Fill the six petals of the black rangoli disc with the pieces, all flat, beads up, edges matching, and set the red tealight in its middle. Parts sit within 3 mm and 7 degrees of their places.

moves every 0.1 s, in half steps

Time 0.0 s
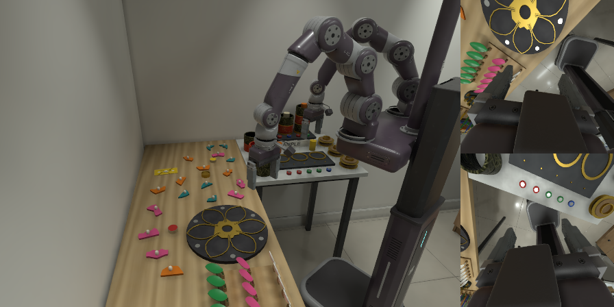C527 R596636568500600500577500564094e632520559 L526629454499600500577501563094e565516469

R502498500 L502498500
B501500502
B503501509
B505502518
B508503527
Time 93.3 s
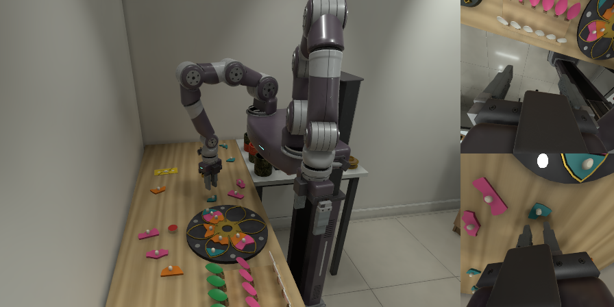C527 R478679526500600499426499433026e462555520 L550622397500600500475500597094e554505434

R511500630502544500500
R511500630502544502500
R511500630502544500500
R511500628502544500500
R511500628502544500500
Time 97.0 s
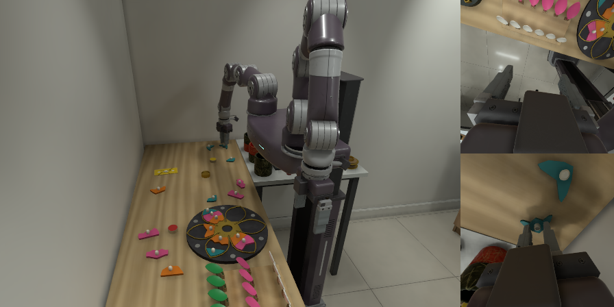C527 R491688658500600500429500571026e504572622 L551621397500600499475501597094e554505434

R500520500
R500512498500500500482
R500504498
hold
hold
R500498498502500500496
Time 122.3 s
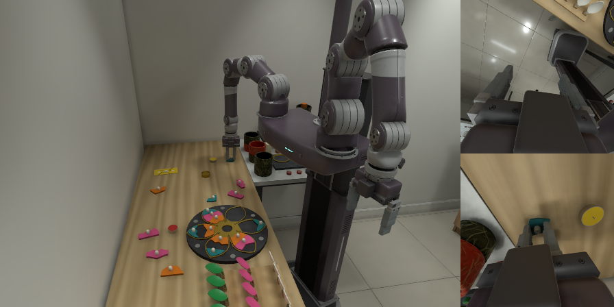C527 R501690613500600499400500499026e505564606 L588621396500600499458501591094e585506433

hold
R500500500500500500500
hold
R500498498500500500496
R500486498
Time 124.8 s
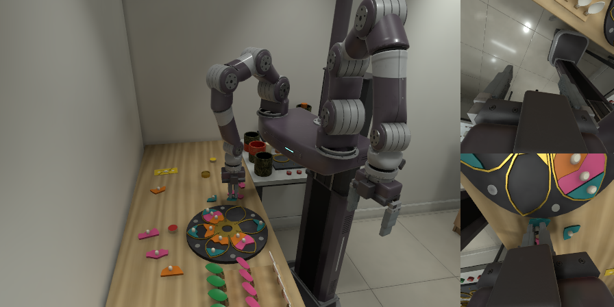C527 R503679501500600501400500490012e493553496 L588622395500600499458501591094e585505432

R527500374
R525502374
R526502376498496498500
R526500376
R526500376498496500500
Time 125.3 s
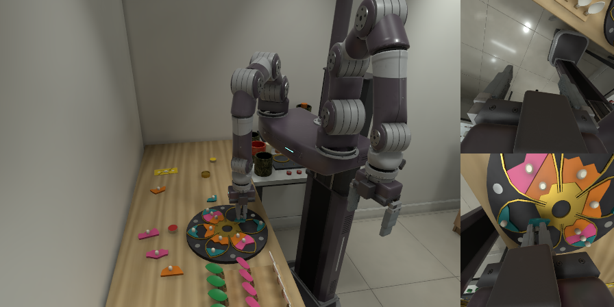C527 R511679467500600501401500488012e513553477 L588622395500600499458501591094e585505432

R524500382
R525500390498498500500
R521500407
R515500426498498498500
R510498450
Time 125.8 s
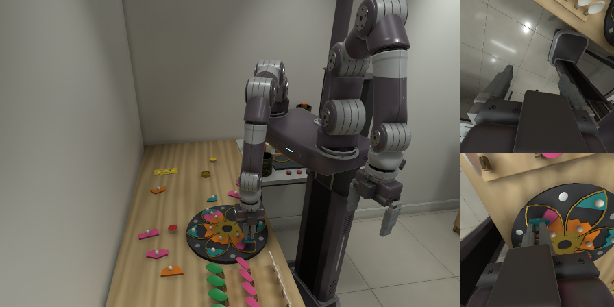C527 R516680444500600501401500486012e523558469 L588622395500600499458501591094e585505432

R507498471
R503502488
R502506498
R500506502
hold
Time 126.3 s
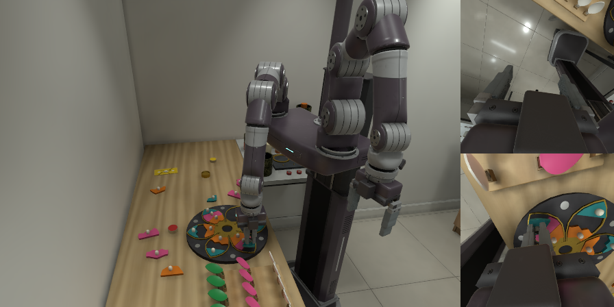C527 R517681440500600500401500486012e524560468 L588622395500600499458501591094e585505432

hold
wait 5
R500506504
R500512504
R500514504
R500512502
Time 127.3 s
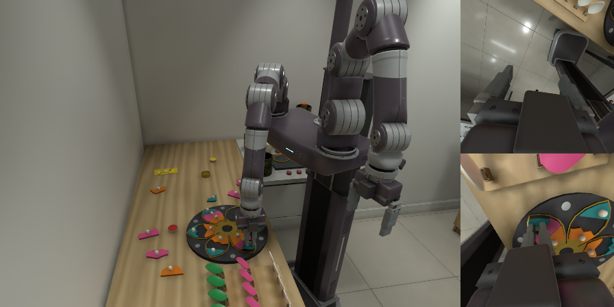C527 R517683440500600500401500486012e524562468 L588622395500600499458501591094e585505432

R500510502
R500508502
R500508502
R500506502
R500504502
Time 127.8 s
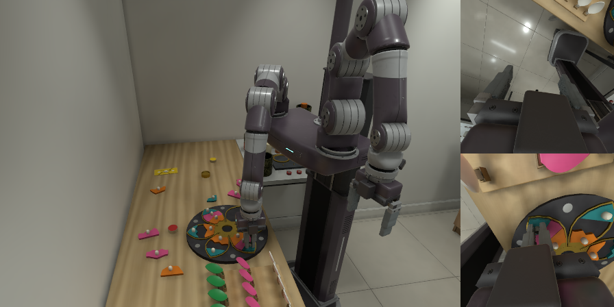C527 R517686440500600500401500486012e524565467 L588622395500600499458501591094e585505432

R500504502
R500506502
R500506502
hold
hold
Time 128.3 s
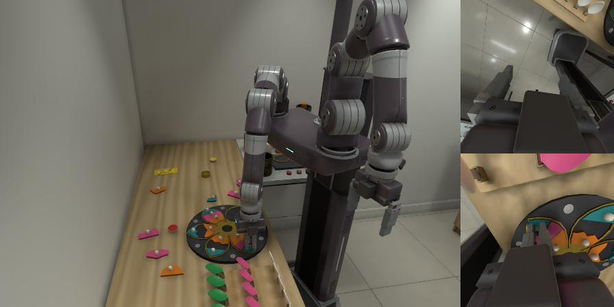C527 R517687440500600500401500486012e524566467 L588622395500600499458501591094e585505432

R500500502500500502510
R500500502500500502507
hold
hold
R500496502
R500484502
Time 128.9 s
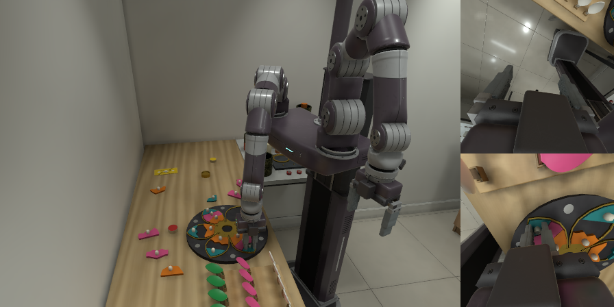C527 R517687440499600500401500486019e524566467 L588622395500600499458500591094e585505432

R498472504
R486468516
R468470532500498500507
R442478555
R424488571500496498500
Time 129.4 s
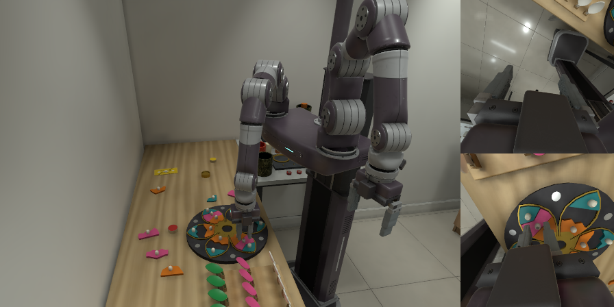C527 R512680445499600500401499485026e518558471 L588622395500600500458500591094e585505432

R411494583
R408498587500496500500
R406498590500496502500
R406498590502496502500
R406498588
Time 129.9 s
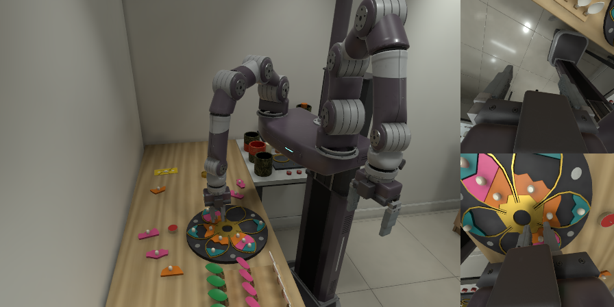C527 R485679469500600499402500481026e497555484 L588622395500600499458500591094e585505432

R406500588500496502500
R404500588500496502500
R404498590500496502500
R404498590
R406500588502496502500
